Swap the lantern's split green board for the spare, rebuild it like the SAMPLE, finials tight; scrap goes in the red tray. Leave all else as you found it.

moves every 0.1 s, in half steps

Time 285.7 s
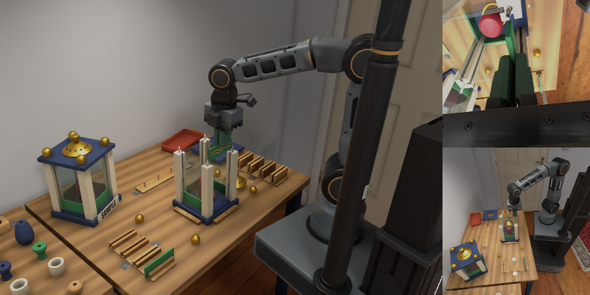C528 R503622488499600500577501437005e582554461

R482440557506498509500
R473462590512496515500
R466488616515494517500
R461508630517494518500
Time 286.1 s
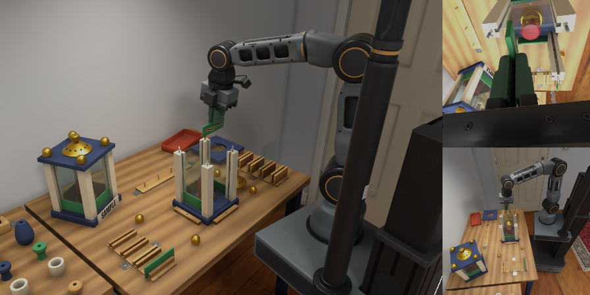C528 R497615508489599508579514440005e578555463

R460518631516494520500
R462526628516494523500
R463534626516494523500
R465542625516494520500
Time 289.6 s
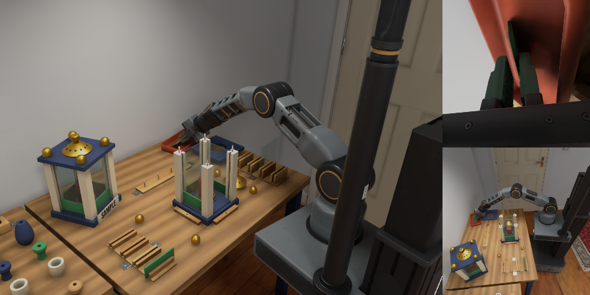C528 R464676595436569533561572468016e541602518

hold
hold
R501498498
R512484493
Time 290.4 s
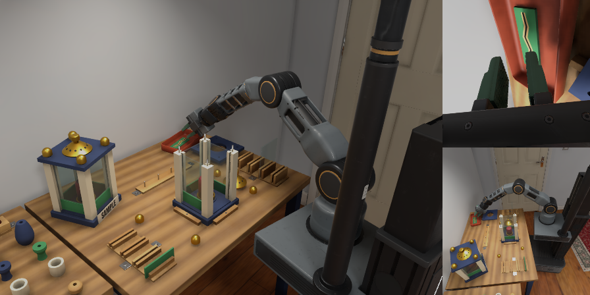C528 R469666592436569533561572468024e544593515

R493422470497502493500
R474426438495502490500
R458442406492502487500
R450458389493504486500
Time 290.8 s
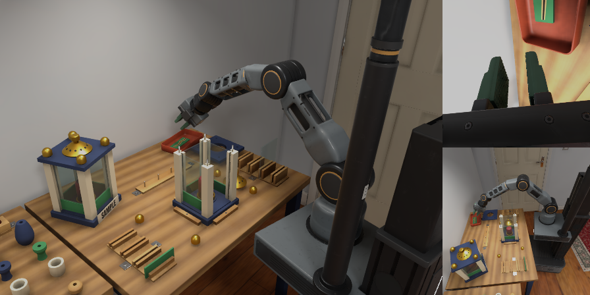C528 R463652577442575532566566463024e544582505

R452466383491504485500
R456472381491504485500
R462476378491504485500
R466480376490504486500
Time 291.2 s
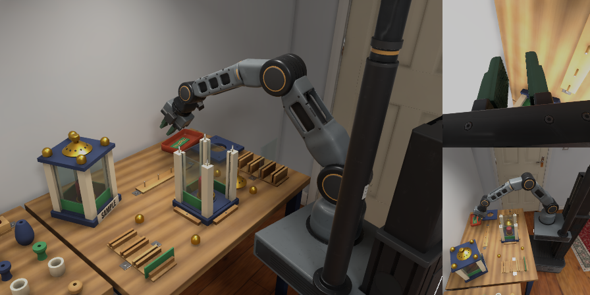C528 R454646551452583529571556458024e542575492

R470482373490504486500
R476484372491504485500
R481486371491504485500
R491490370488504485500
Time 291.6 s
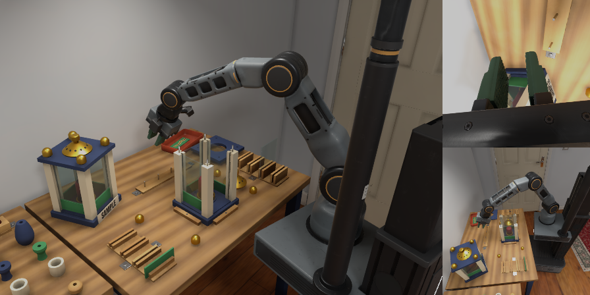C528 R449642524462589525575545452024e541570480

R497492369488504485500
R505494367488504485500
R512498367488504485500
R518502369490504486500
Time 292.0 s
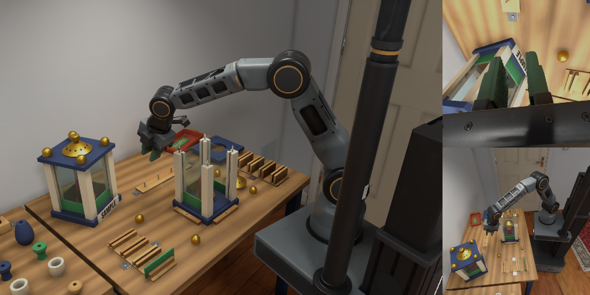C528 R450641496472594519577534446024e542567470

R525504369490504486500
R532508370488504485500
R538512372488504485500
R543520375488504485500
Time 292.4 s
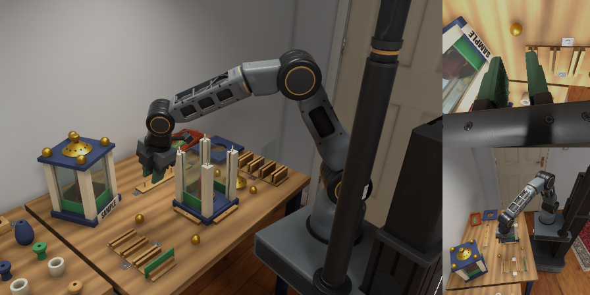C528 R457643469482597514578522442024e545565462

R547524376488504485500
R549532379486504484500
R552544383486504484500
R550560397487504487500
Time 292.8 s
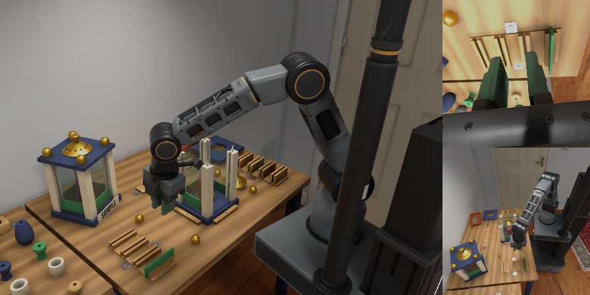C528 R468651444493600506578509438024e547564454

R544570414489504488500
R529570445490504489500
R514560471491502492500
R505536492
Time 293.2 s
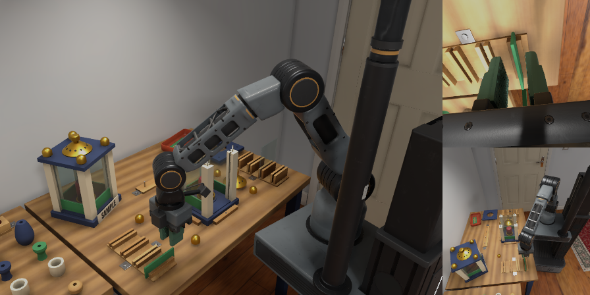C528 R473664433500600501577501437024e542567450

hold
R500500500
hold
R497502498
R486514489
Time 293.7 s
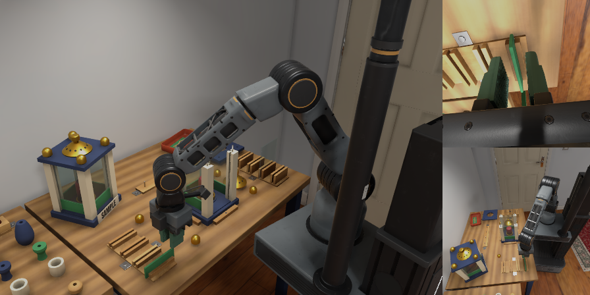C528 R473665433500600500577500437024e541568450

R475528476
R471534474
R475534479
R486532489
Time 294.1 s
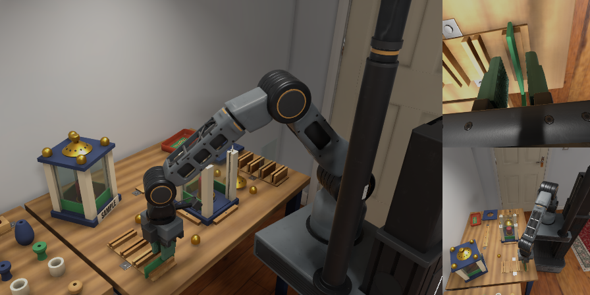C528 R467671429500600500577500437024e535573447

R496528495
R500514500
hold
hold
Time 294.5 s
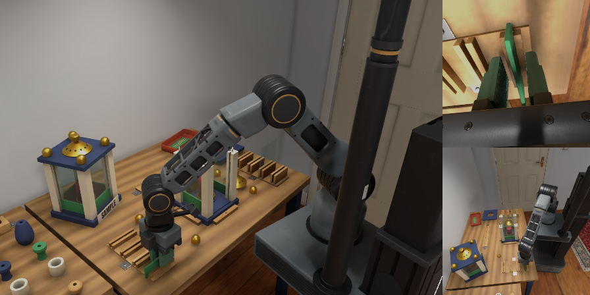C528 R467675428500600500577500437024e533575446

R502500501500500500476
hold
R500500500
hold
hold
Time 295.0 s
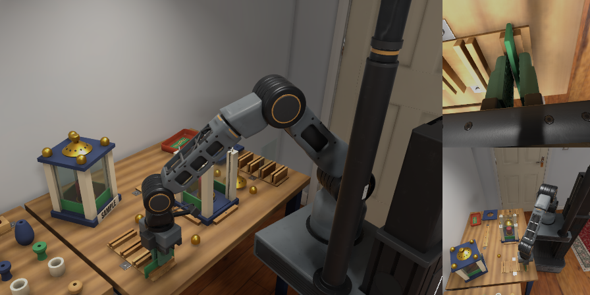C528 R467675428500600500577500437007e533575446

hold
hold
hold
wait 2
R500474500
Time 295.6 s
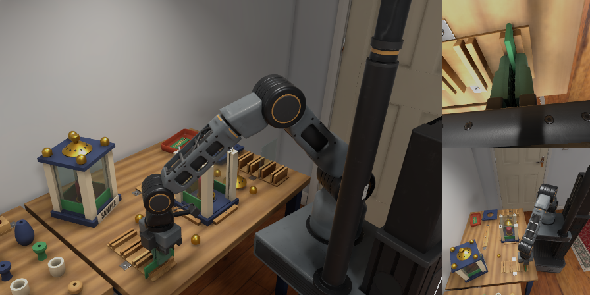C528 R467675428500600500577500437004e533575446

R502446501
R505422508
R508408517
R516394534
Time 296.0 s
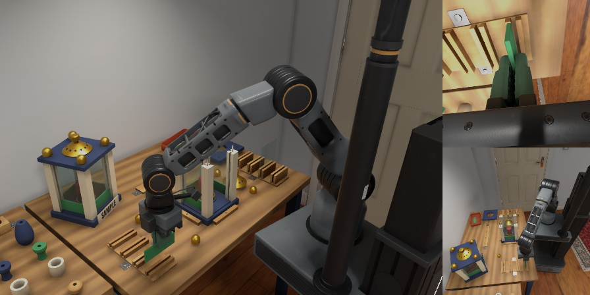C528 R468660430499600500577500437004e540569448

R525390550
R531394566
R537400576
R543408585
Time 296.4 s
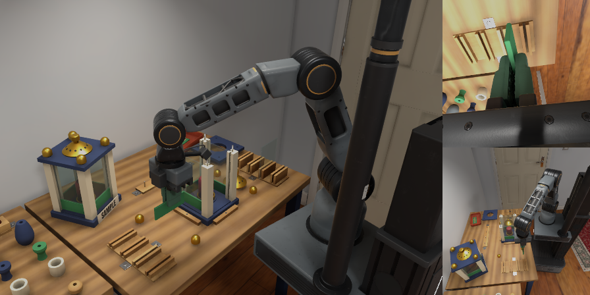C528 R474637443499600500577500437004e554560455

R546416591
R550424596
R549430601
R551440605
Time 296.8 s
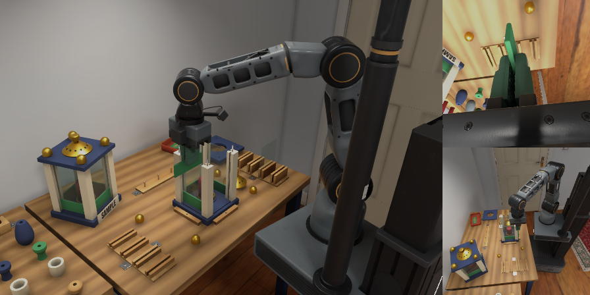C528 R484620463499600500577500436004e568556461

R553448610
R555458614
R556470615
R554496611
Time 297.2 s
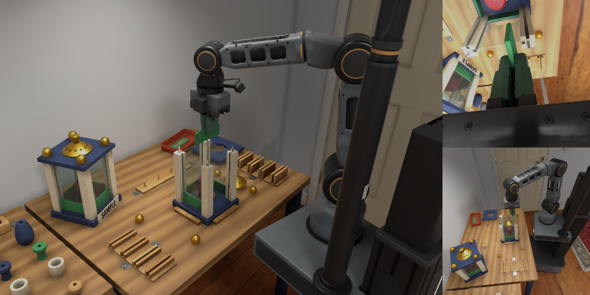C528 R496611486500600499577500436004e577555462

R549522601
R534542569
R517550537
R507536514
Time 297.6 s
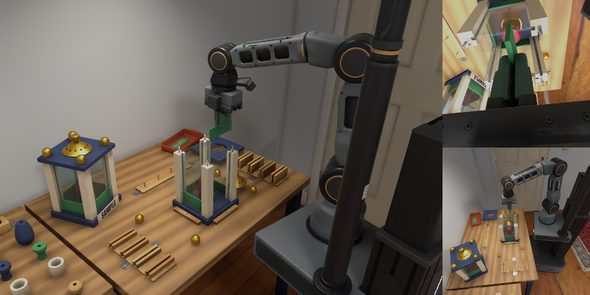C528 R504618501500600500577500436004e578555463

hold
hold
hold
R495506475
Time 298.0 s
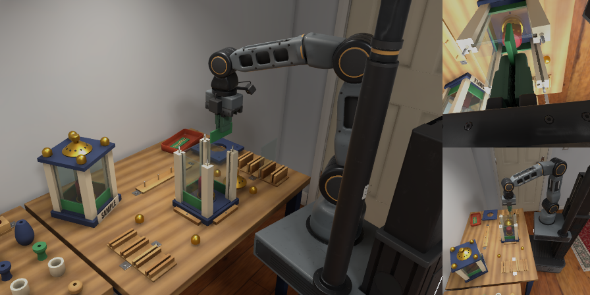C528 R504620502500600500577500437004e578555463

R490512449
R492516438
R498520444
R506524461
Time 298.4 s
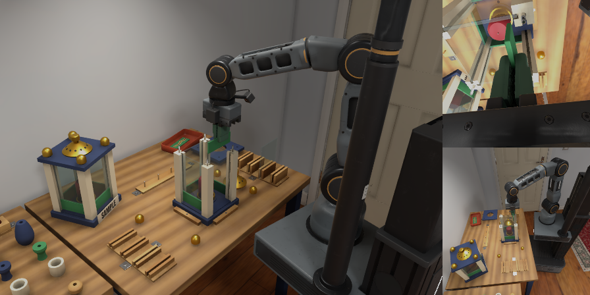C528 R503623490500600501577500437004e580554462

R510526478
R508524491
R502520497
R500516500
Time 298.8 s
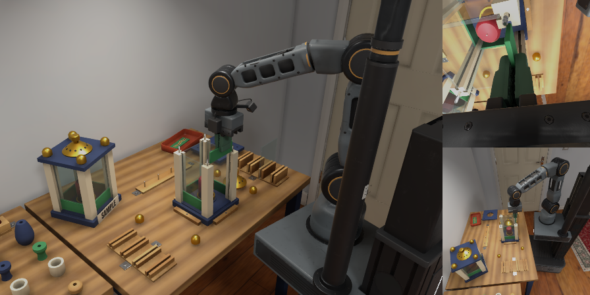C528 R504628487500600500577500437004e581554461

R499514502
hold
hold
hold
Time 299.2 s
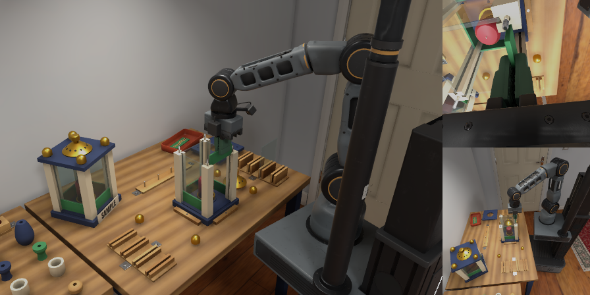C528 R504630487500600500577500437004e580554461

R500528500500502500509
R500556500
R500568500
R500566500
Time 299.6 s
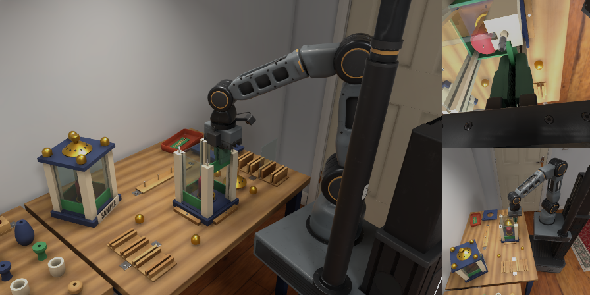C528 R504639487500600500577500436005e577555463

R500566500
R500564500501500503500
R502558501504500505500
R502548501506500506500
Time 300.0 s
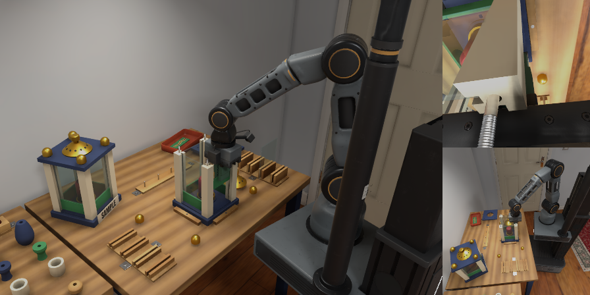C528 R504653487499600501577502436005e571556464

R500536500506500506500
R500528500506500509500
R499522502508500510500
R499522502508500510509
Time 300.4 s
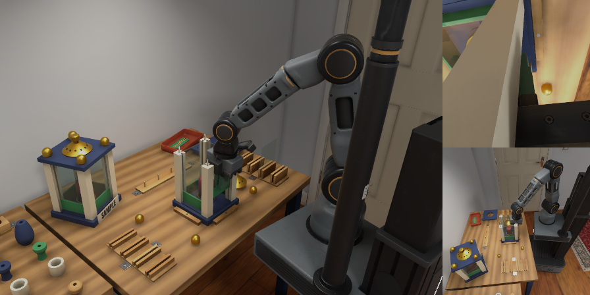C528 R504660488493600506577509436005e569556465

R500526500
R500530500
R500532500
R500530500
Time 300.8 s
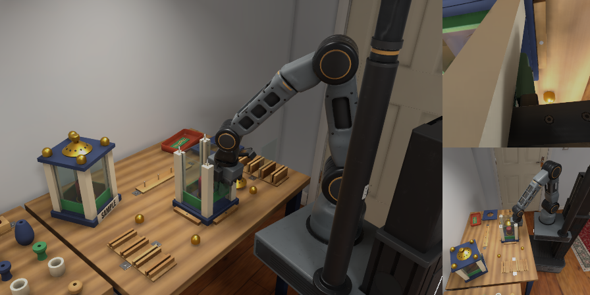C528 R504665488491599507576512437006e566557466

R502530501
R502528501
R500518500
R500508500500500500509
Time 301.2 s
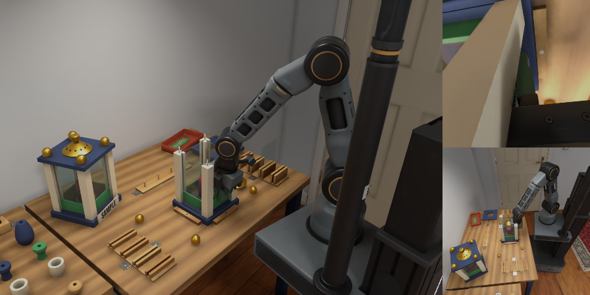C528 R504670487491599508577512437006e562558467

hold
hold
hold
hold
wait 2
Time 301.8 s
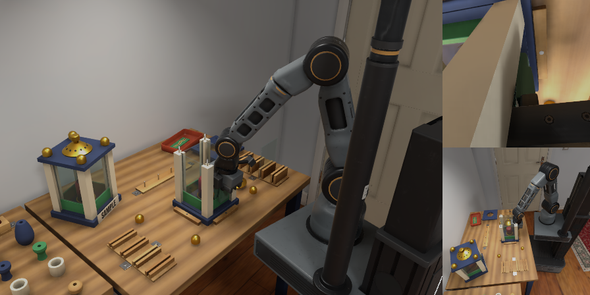C528 R504671487491599507576512437006e562558467

R501502503500500500510
R501502503500500500508
hold
hold
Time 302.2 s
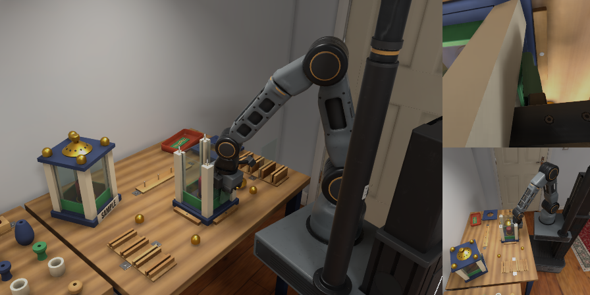C528 R504671488491599507576512437016e562558467

R500486500502500501500
R500466500502500504500
R500444500
R500430500
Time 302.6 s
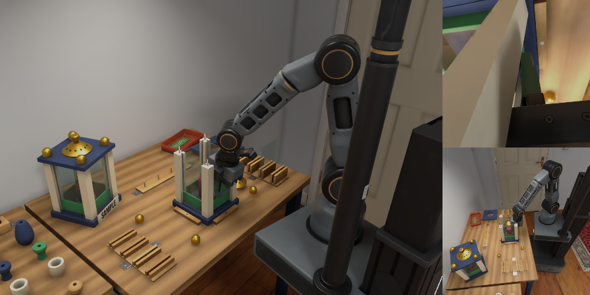C528 R504662488489599509576514437014e568556465

R500414500
R500398500
R498388499
R498388499
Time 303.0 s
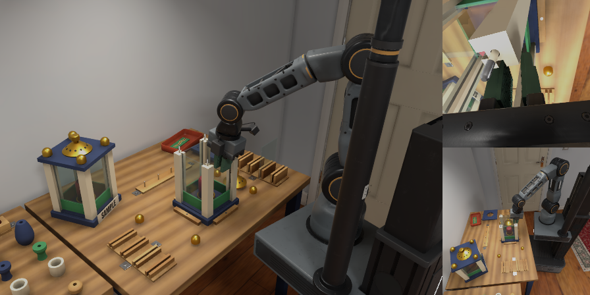C528 R504640488489599509576514437014e581554461

R510396514498500499508
R528410537498500496500
R550438563498500496500
R563472583496500495500
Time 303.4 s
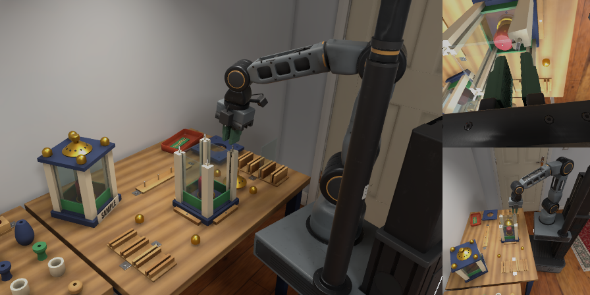C528 R511624497490599507576512436016e590555458

R571500596496500495500
R573514600497500493500
R576522597497500493500
R576528597499500494500
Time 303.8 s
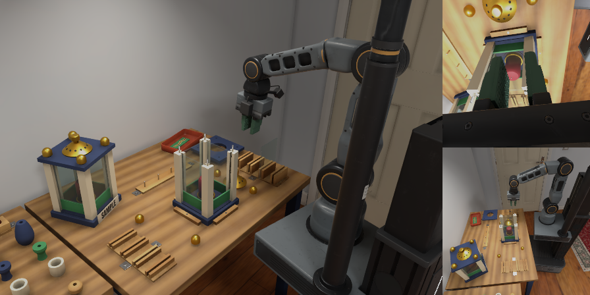C528 R527627517494600504577507436022e588555456

R575534598499500494500
R573538597497500493500
R569542592
R566546586499500494500
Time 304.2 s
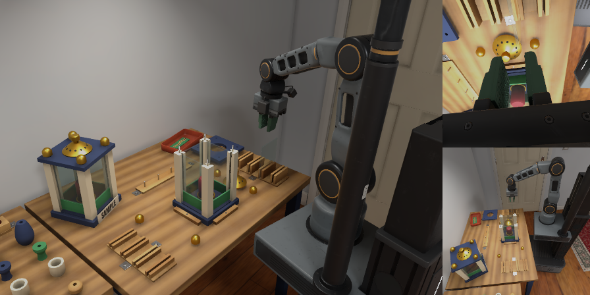C528 R542634537497600501577503436022e581554464

R557546570499500494500
R538546551498500496500
R522536529
R510518511
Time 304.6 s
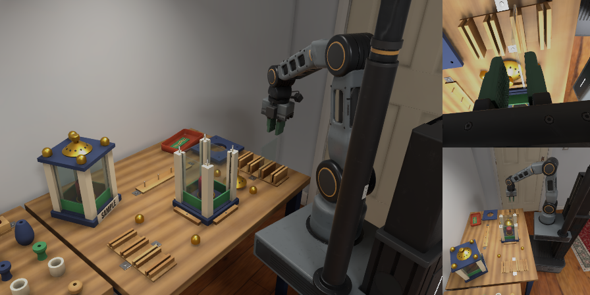C528 R550642546499600499577500436022e578556474

hold
hold
hold
R487516487
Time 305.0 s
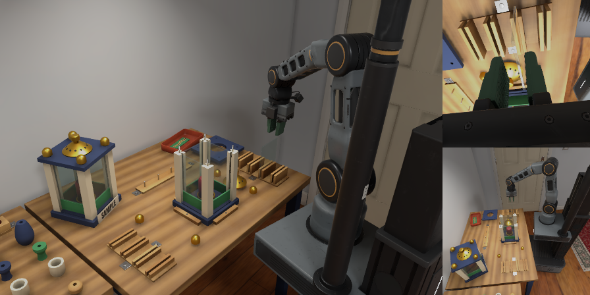C528 R550643546499600500577501436022e578556475

R475532472
R475540469
R482540476
R490538489
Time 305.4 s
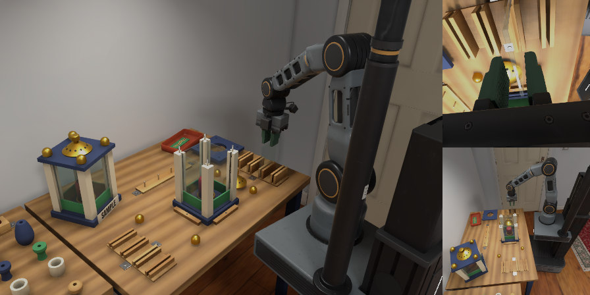C528 R545651540500600500577500436022e577556475

R497532498500500500500
R500520500
hold
hold
R500498500500500500478
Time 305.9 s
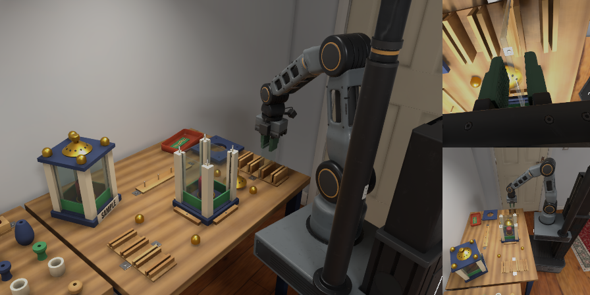C528 R545655540500600500577500436022e575557477

hold
hold
hold
hold
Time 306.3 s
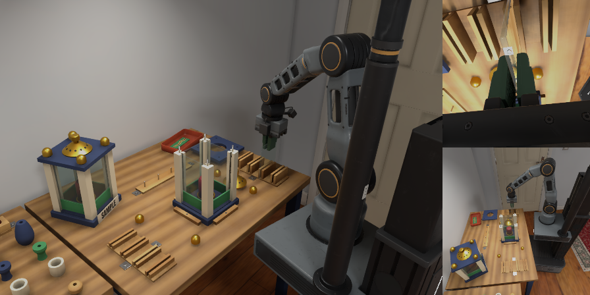C528 R545654540500600500577500436005e575557477

hold
hold
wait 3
R500476500
R500454500
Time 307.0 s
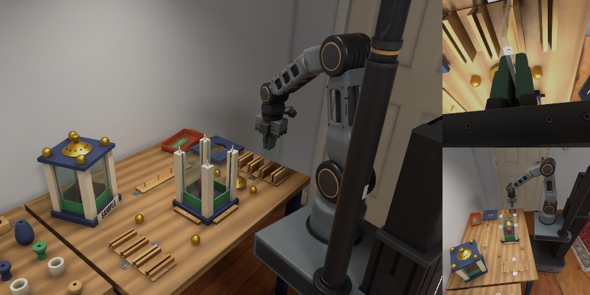C528 R545653540500600500577500436005e576556476

R500442500
R498442499
R493434493
R485426483
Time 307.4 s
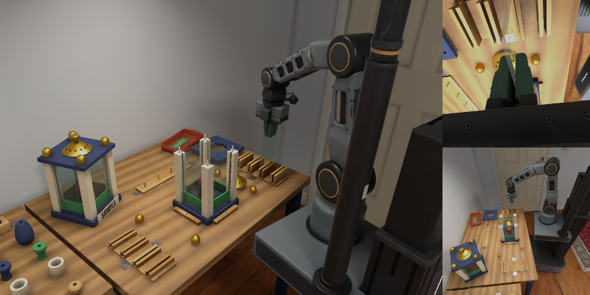C528 R544640539500600500577500436005e579555470

R470418469
R456414457
R447418446
R443422441
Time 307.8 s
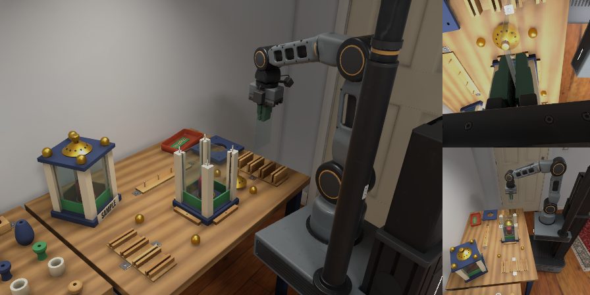C528 R536622531500600501577500436005e583554462

R439428439
R437430435
R434436433
R434438433
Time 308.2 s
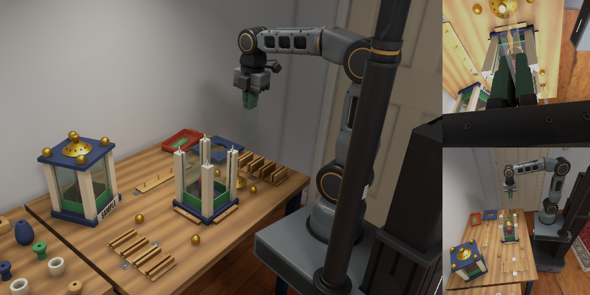C528 R522607517500600501577501436005e585554459

R432446432
R435456434
R447476446
R460496462
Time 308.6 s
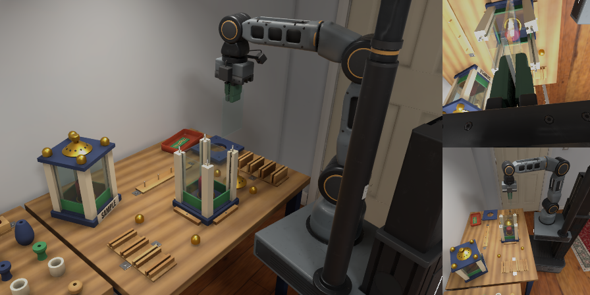C528 R509597504500600501577501436005e582554461

R478504479
hold
hold
R499502502498500499500
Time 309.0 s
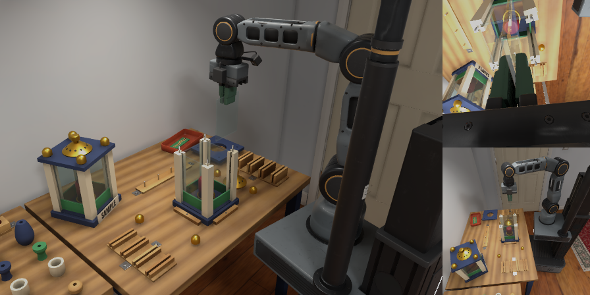C528 R507598502500600500577501436004e581554461

hold
R500500500
R500500496500500500507
R490504475
